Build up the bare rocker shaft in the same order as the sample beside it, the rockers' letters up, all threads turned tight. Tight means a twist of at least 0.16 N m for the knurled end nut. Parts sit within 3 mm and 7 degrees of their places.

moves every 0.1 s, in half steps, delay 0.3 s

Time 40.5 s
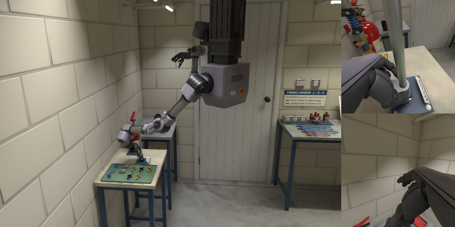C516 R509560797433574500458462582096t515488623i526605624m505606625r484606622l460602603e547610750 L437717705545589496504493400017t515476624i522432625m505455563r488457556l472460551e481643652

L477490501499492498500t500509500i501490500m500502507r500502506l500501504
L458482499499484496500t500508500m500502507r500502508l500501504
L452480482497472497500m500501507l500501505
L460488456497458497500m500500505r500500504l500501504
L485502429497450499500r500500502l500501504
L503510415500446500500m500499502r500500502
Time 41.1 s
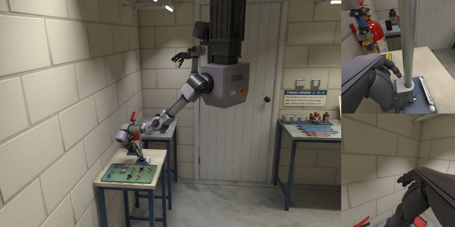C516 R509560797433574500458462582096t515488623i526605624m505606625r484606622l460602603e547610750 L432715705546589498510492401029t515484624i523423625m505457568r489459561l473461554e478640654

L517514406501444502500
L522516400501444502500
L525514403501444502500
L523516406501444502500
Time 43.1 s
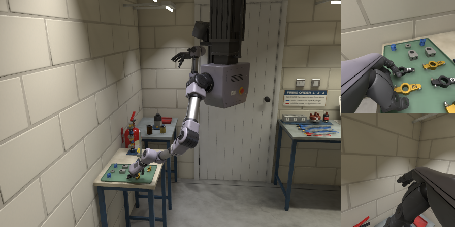C516 R509560797433574500458462582096t515488623i526605624m505606625r484606622l460602603e547610750 L439723641505590543600492505032t515486624i523422625m505456574r489460566l473462559e519638580

L504528511t500489500i499511500
L500514506t500489500i499511500
Lt500500499i500501500
Lt500494498i499507498m500500499r500500499l500500499
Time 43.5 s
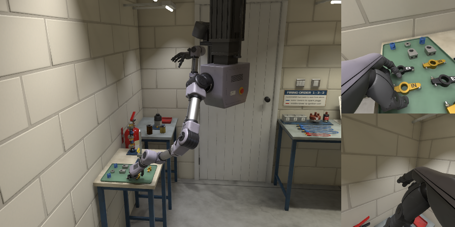C516 R509560797433574500458462582096t515488623i526605624m505606625r484606622l460602603e547610750 L439726642505590544600492505025t515482624i523426625m505456574r489460566l473462559e521641583

Lt501488497i499512496m500500497r500500497l500500497
Lt502483496i499517495
Lm500500497r500500497
L500496500m500500497r500500497l500500498
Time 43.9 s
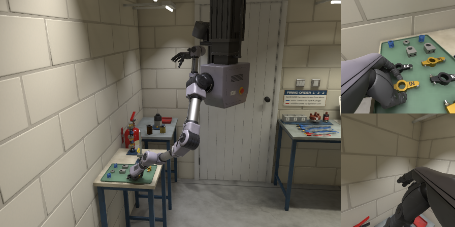C516 R509560797433574500458462582096t515488623i526605624m505606625r484606622l460602603e547610750 L439728643505590544600492505014t515475624i522434625m505456574r489460566l473462559e521643585

L500478500m500500497l500500498
L500452500t503485496m500500497r500500497l500500498
L502424506m500500497l500499498
L505404515m500500497r500499497l500499498
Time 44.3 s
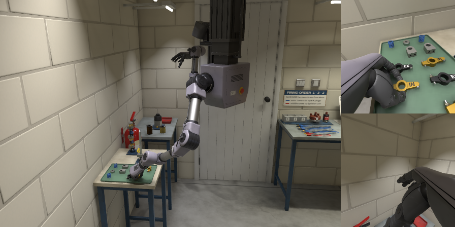C516 R509560797433574500458462582096t515488623i526605624m505606625r484606622l460602603e547610750 L439728643505590543600492505011t514472624i522437625m505456570r489460562l473462556e521642585

L510400530
L516404543m500500497r500499498l500499498
L523410556
L525412561m500499498r500499498
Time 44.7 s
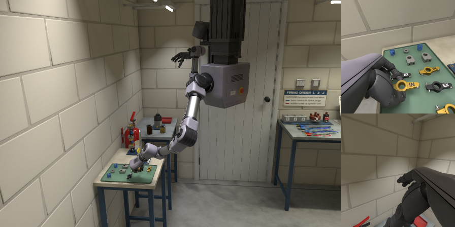C516 R509560797433574500458462582096t515488623i526605624m505606625r484606622l460602603e547610750 L440713644505590543600492505010t514472624i522437625m505456566r488459559l473461553e516631575

L522418560
L523416562
L523416562
L522416565
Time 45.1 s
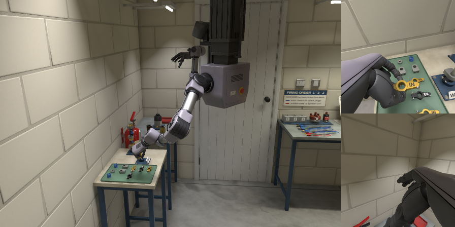C516 R509560797433574500458462582096t515488623i526605624m505606625r484606622l460602603e547610750 L445691657505590543600492505011t514472624i522437625m505456563r488458556l472460551e504617570

L515420569
L506430574
L492446585
L480462591
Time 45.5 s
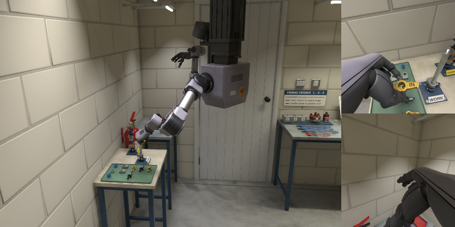C516 R509560797433574500458462582096t515488623i526605624m505606625r484606622l460602603e547610750 L449675668505590543600492505011t514472624i522436625m505455563r488458556l472460551e500617572

L466478595
L457490592
L460498577
L472502554
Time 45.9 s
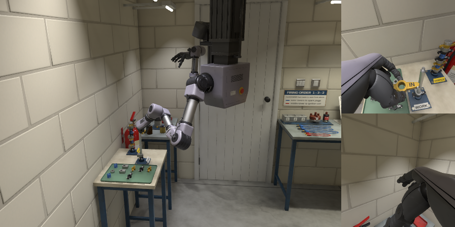C516 R509560797433574500458462582096t515488623i526605624m505606625r484606622l460602603e547610750 L447663685505590544600491505011t514472624i522436625m505455563r488458556l472460551e511650601

L484502527
hold
hold
hold
